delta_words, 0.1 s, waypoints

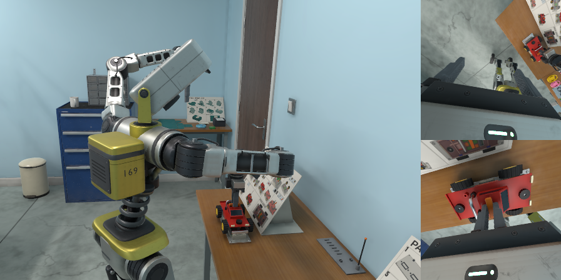R 127 604 1164, 0 100 0, 16 0 -99, 12. L -145 204 1446, 0 100 0, 69 0 -72, 110. Base. Camera 721, 1 27 96, 100 -4 0

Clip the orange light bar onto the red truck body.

R down 3 tipaway 0 close 12 B500500500
